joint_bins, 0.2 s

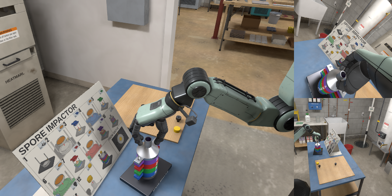R joints -69 -1 119 -9 -82 10, 264 440 986, 3 0 -100, 55 84 1, 36, tips 19 29 149, 31 84 150, 7 84 150, -14 51 72. Torso joints 778. Base. Camera -191 699 1520, 72 -39 -57, -46 -89 3

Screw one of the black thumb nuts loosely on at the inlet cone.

134 130 135 132 120 122 86 128 128 128 128 128 128 128 127 128 128 127 131 128 128 128 128
